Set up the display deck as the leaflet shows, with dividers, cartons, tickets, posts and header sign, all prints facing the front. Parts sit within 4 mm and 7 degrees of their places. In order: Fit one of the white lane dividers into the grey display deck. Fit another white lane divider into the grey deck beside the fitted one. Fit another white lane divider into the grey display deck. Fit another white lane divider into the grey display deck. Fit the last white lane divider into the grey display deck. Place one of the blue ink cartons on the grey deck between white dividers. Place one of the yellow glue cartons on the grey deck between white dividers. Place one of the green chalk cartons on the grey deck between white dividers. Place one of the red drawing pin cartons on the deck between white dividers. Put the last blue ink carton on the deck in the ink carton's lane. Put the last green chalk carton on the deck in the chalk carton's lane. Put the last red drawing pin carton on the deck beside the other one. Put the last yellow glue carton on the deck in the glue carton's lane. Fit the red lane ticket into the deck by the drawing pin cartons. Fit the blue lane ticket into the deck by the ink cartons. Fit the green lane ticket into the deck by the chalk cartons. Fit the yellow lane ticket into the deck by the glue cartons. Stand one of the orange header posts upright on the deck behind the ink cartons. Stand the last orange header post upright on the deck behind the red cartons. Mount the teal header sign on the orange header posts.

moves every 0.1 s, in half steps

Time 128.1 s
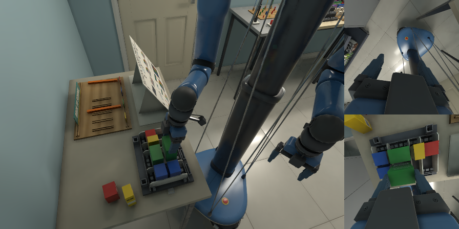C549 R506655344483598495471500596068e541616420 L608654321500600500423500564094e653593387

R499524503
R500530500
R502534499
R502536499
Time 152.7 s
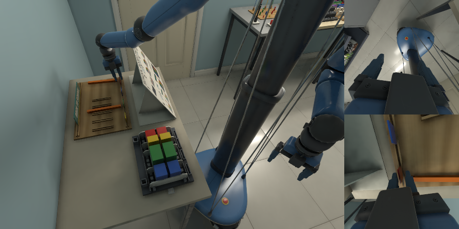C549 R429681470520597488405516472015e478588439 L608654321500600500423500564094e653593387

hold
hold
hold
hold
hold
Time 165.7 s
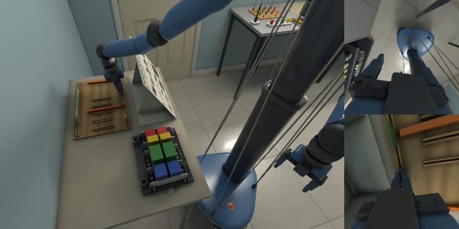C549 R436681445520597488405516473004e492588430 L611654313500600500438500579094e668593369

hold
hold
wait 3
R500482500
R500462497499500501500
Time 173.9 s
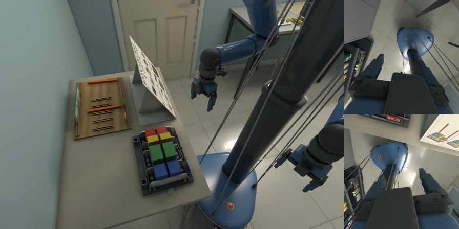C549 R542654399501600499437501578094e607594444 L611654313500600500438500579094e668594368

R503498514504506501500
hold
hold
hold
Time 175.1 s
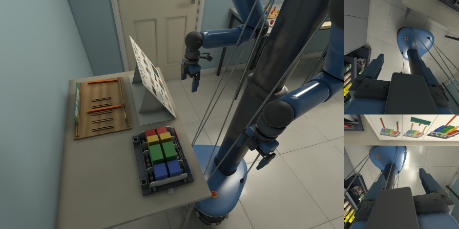C549 R527654434500600500455500589094e603593462 L577654335500600500455500589094e648594377

B505459456
B503468465
B502478476
B502490488
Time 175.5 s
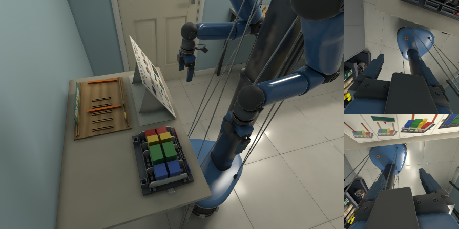C549 R525654451500600499464501593094e602593472 L565654347500600500464501593094e636594383

B505494492
B513486484
B522475473
B526470468
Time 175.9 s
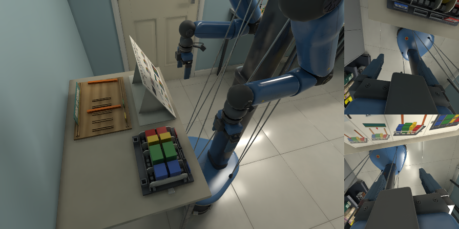C549 R520653456499600501469499595094e598593475 L554654350499600501470499595094e628593384

B522473473
B513484484
hold
hold
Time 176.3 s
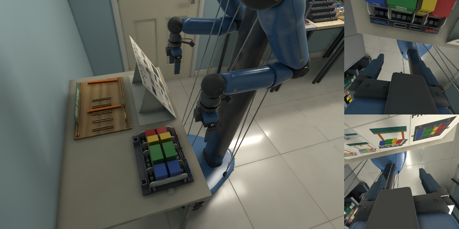C549 R511655466501600499473501596094e592593479 L540654359501600499474501596094e617594386

hold
hold
hold
hold
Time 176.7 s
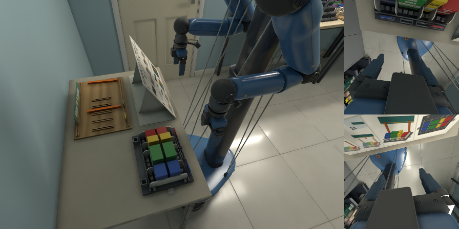C549 R515654463500600500473500596094e593593478 L545654356500600500474500596094e618593386

hold
hold
hold
L505500493501498503460 B500500500
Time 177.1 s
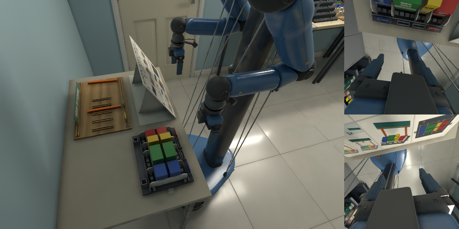C549 R514654464500600500473500596094e592593479 L543654357500600500473500596094e617594386

L475498503503492503460
L440496516507486505460
L406494526509480505500
L385492531510472506500
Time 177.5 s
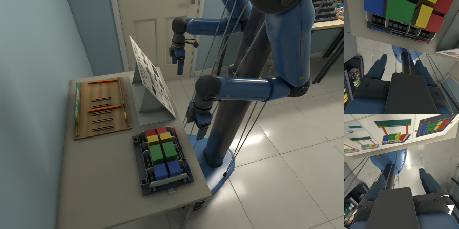C549 R514654464500600500473500596094e592593479 L528653361496600504461494592071e611601374

L380492533512470507460
L382492534513468505463
L384492535512466502500
L384492539510466502500
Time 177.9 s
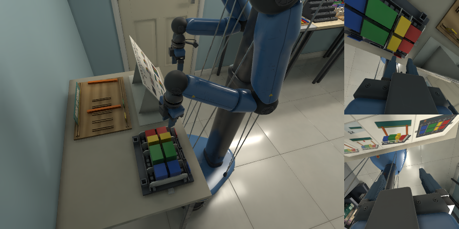C549 R514654464500600500473500596094e592593479 L501651368491599511440485578027e587614365

L384492546509466499500
L387492549507464494500
L388494551505462491500
L392498553504462491500
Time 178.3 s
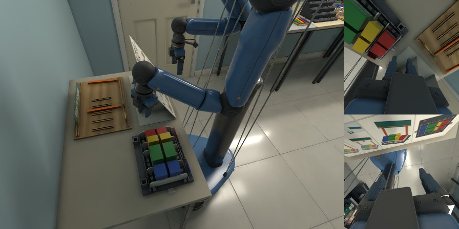C549 R514654464500600500473500596094e592593479 L476650379492599513420486558027e559618363

L397502557502460488500
L403506564501456487500
L408512572498454484500
L417522577496452483500
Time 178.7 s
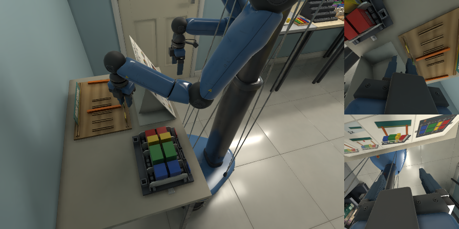C549 R514654464500600500473500596094e592593479 L454652394500599511404497528027e533614369

L433534581494450483500
L449544583492450482500
L466548579490454486500
L480550569492460488500
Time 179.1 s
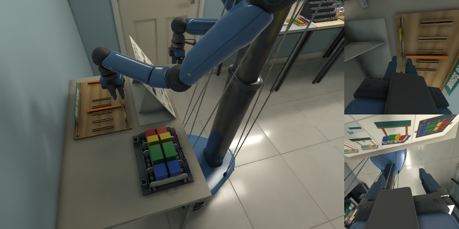C549 R514654464500600500473500596094e592593479 L444662413511599506401511491027e514604380

L491548557495468492500
L496544544496474494500
L500540528496482494500
L501532515497490497500
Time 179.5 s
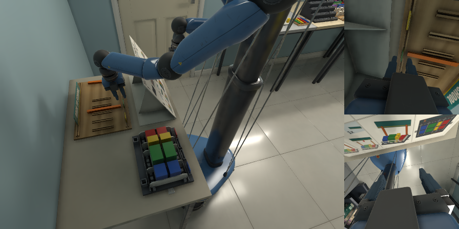C549 R514654464500600500473500596094e592593479 L443671421515599504405516474027e506597387

L500526506500496500500
L499522502
L500514500
hold
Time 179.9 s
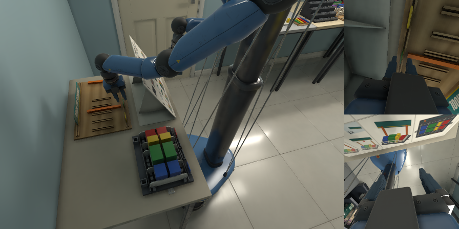C549 R514654464500600500473500596094e592593479 L443675422515599504405516473027e504595388

hold
hold
hold
L501514498
L501528498
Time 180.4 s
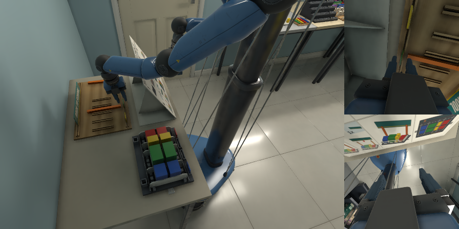C549 R514654464500600500473500596094e592593479 L443677422515599504405516473027e504594388

L501526498
L498518499500498500473
L498512499
hold
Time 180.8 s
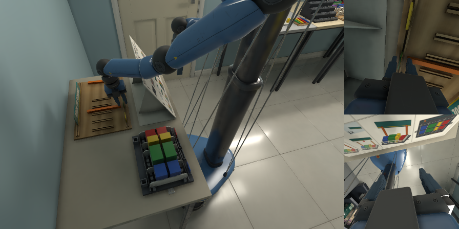C549 R514654464500600500473500596094e592593479 L443681421515599504405516472027e501592389

hold
hold
hold
hold
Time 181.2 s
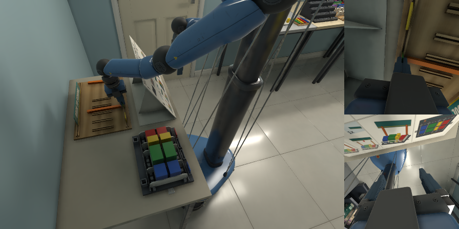C549 R514654464500600500473500596094e592593479 L443681421515599504405516472003e501592389

hold
hold
L500484500
L501464498
L504448491501500503500
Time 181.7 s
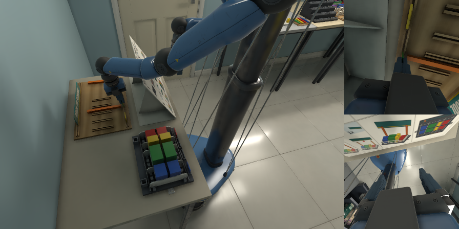C549 R514654464500600500473500596094e592593479 L443677421515599504405516472003e504594388

L505436481500500504500
L511430466502500507500
L516428453505500510500
L521430440506500513500
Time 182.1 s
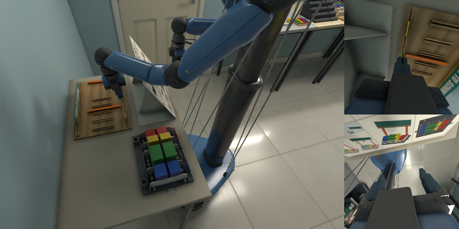C549 R514654464500600500473500596094e592593479 L445662414508599507404510472003e514604381

L526430431505500515500
L534434423506500517500
L542440418506498517500
L554448416507498515500
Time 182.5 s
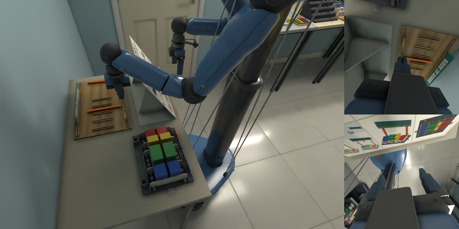C549 R514654464500600500473500596094e592593479 L452647398495599512404498472003e529612371

L562456417505498515500
L574468419504498512500
L583480423505496510500
L591492425503496508500
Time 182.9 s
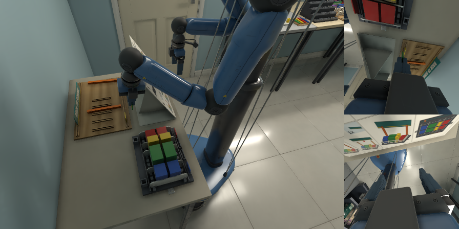C549 R514654464500600500473500596094e592593479 L468639380484597516405490470003e549617364

L595504431500498504500
L600514435498498499500
L601522438495498496500
L602532440492498493500
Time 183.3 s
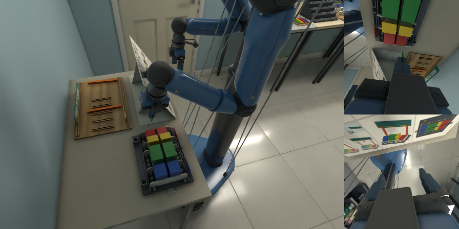C549 R514654464500600500473500596094e592593479 L490642366483597515406488468003e573617365

L599540442489500489500
L597552443486502486500
L591562447485502484500
L577574456487502484500
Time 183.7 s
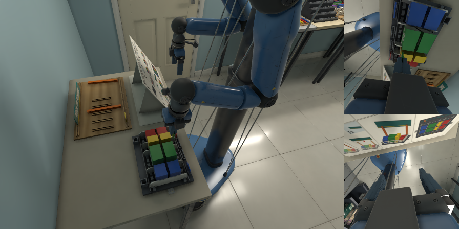C549 R514654464500600500473500596094e592593479 L511652354492599507405494470003e590612373

L558582466488502487500
L538582478491500490500
L521576489494500493500
L508560495
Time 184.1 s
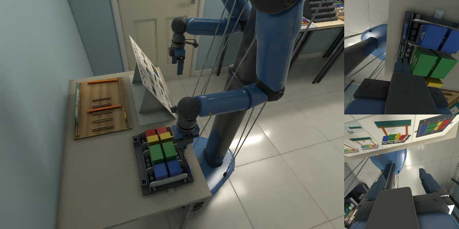C549 R514654464500600500473500596094e592593479 L520670349500600500404500470003e595610377

L503542497
L501522498
hold
L499500502
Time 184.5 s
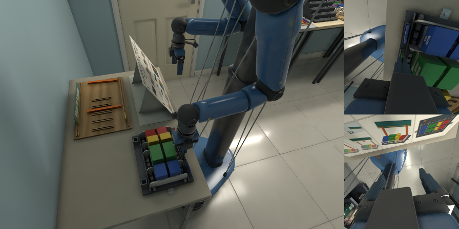C549 R514654464500600500473500596094e592593479 L521676348500600500404500471003e595610377

hold
L500500500
hold
hold
L500506500
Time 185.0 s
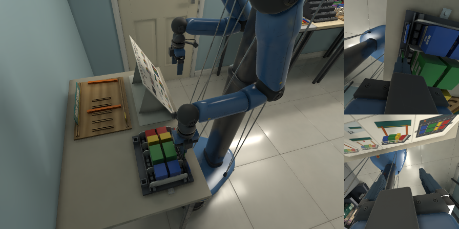C549 R514654464500600500473500596094e592593479 L521676348500600500404500471003e595610377

L502512501
L502514501
L500516500
L500516500
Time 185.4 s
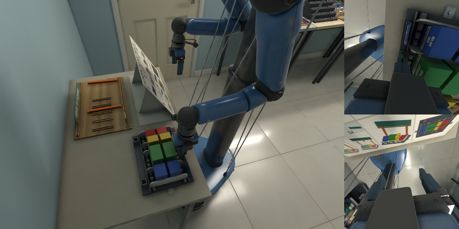C549 R514654464500600500473500596094e592593479 L521680348500600500404500471003e595610377

L500512500
L500506500
hold
hold
L500504500500502500517
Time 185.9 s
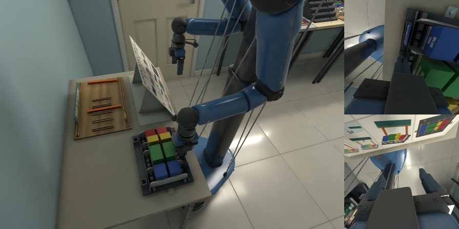C549 R514654464500600500473500596094e592593479 L521680348500600500404500471003e595610377

hold
hold
hold
L500498500
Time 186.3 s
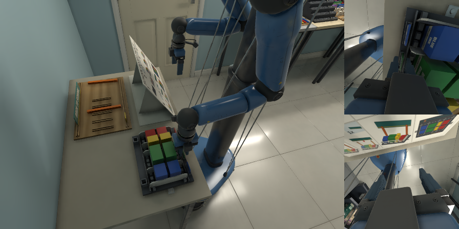C549 R514654464500600500473500596094e592593479 L521681348500600500404500471020e595610377

L500486500
L500474500
L500468500
L501466503
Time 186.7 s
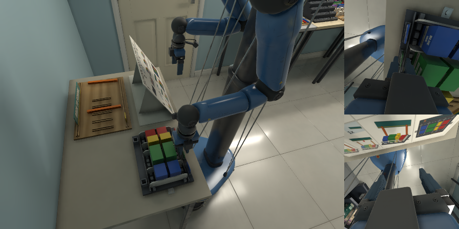C549 R514654464500600500473500596094e592593479 L521676348500600500404500471020e595610377

L500464506503498503500
L497458514505498504507
L492444527508500507500
L482430536512500509500
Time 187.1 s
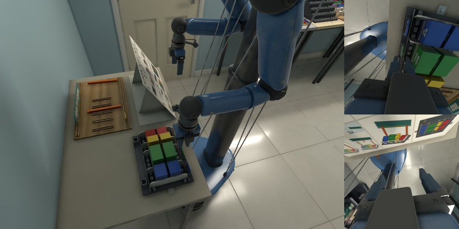C549 R514654464500600500473500596094e592593479 L520666352496600503404497471020e598609377

L465432540514500508500
L448442542513502505500
L426456542512504502500
L406470543511504498500
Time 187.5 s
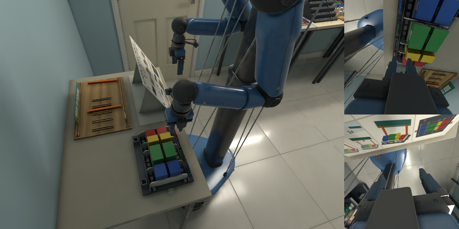C549 R514654464500600500473500596094e592593479 L509653361492599513404496472027e590613370

L396486548510504495500
L394498554507504494500
L397508557505502491500
L398518560505500491500
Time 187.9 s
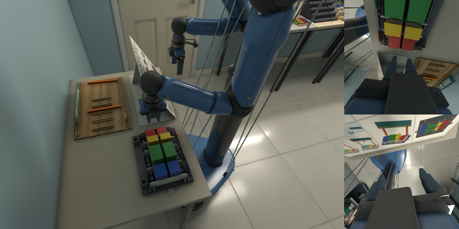C549 R514654464500600500473500596094e592593479 L486652373498598518403503474027e563618363

L402526561504500491500
L405532562503500493500
L409536564503500493500
L414542561501498492500
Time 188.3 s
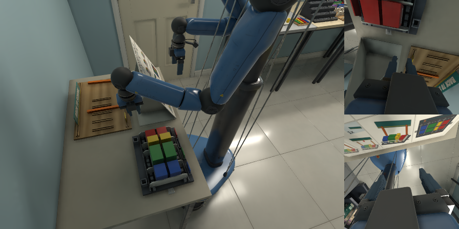C549 R514654464500600500473500596094e592593479 L464659387505598520404510474027e539616366

L426544553500498494500
L440544544502498494500
L460542532501498496500
L476538519
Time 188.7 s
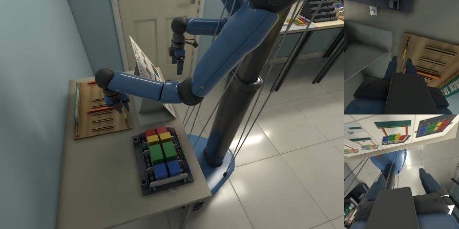C549 R514654464500600500473500596094e592593479 L451668397510597521405516473027e523610370

L490534505
L498530499
L501518498500500500500
L500506500
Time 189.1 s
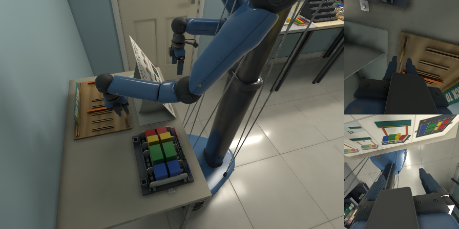C549 R514654464500600500473500596094e592593479 L449674398510597521405516473027e521609371

L500502500
hold
hold
hold
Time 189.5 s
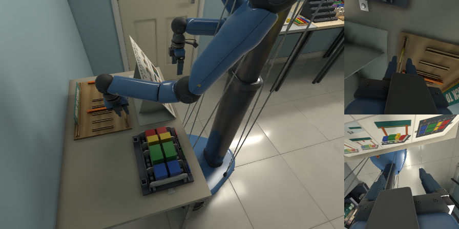C549 R514654464500600500473500596094e592593479 L449675398510597521405516473027e521609371

L503514499
L503526499
L500526500
L500520500501500503473
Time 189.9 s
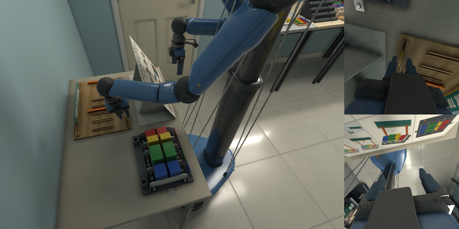C549 R514654464500600500473500596094e592593479 L449679398510597521405516473027e521609371

L500512500
L500504500500500500500
L500500500
hold
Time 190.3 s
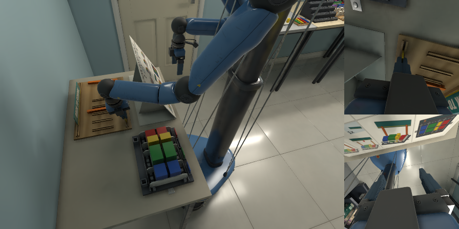C549 R514654464500600500473500596094e592593479 L450681398510597521405515473003e521609371

hold
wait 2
L500488500
L501476498
L503474497
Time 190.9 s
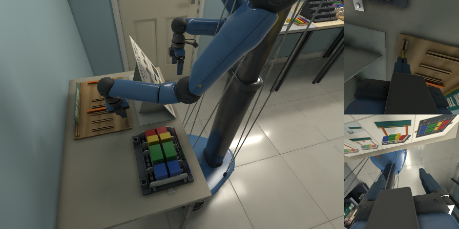C549 R514654464500600500473500596094e592593479 L450678398510597521405515473003e522610371

L507476492501500503500
L516468485502500505500
L527458474501502509500
L540446462502502511500
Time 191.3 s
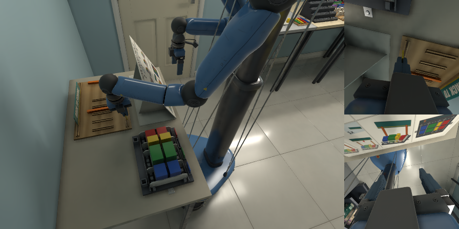C549 R514654464500600500473500596094e592593479 L453671394505597522404511474003e529613368

L552436454503502514500
L562432449502502516500
L571434448501500515500
L577440450501498515500
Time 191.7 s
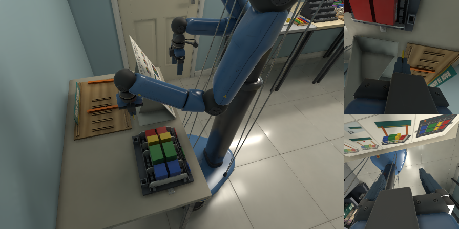C549 R514654464500600500473500596094e592593479 L467656383494597524403500474003e548617364

L584446453499496513500
L595460459496494509500
L603474465495492507500
L606494468495492502500
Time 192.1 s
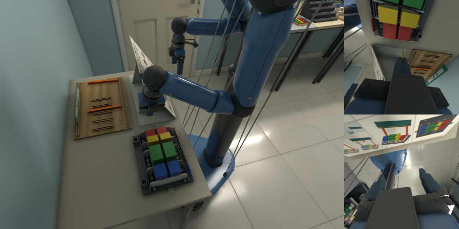C549 R514654464500600500473500596094e592593479 L487647374484596522405491470003e572617364

L606514470495492496500
L596534468495496492500
L581550467495500490500
L563566469495502490500
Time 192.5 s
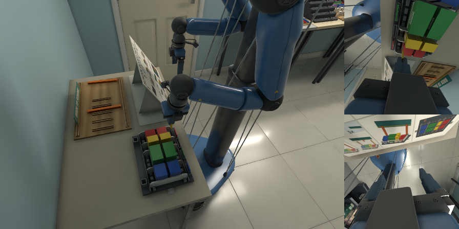C549 R514654464500600500473500596094e592593479 L509653367488598518406495468003e593612368

L549576474495504490500
L531578482498506493500
L515572489500504496500
L507556494
